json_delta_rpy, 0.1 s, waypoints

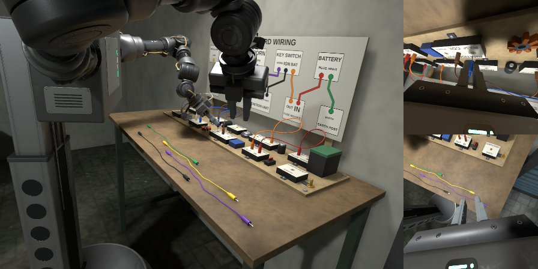R 467 -346 273, 26 46 -85, 87 -50 0, 20. L 546 229 81, 72 -8 -68, 11 99 0, 11. Base. Camera 287 -895 415, 16 93 -33, 99 -15 6

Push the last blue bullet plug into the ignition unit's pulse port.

{"right": {"position": {"x": -0.1, "y": 0.1, "z": 0.3}, "rotation": {"roll": -0.4, "pitch": -0.2, "yaw": 0.4}}, "left": {"position": {"x": 0.0, "y": -0.4, "z": -13.2}, "rotation": {"roll": 0.3, "pitch": 0.7, "yaw": -0.1}, "grip": 0.00}, "base": {"forward": 0.0, "left": 0.0, "turn_left": -0.1}}
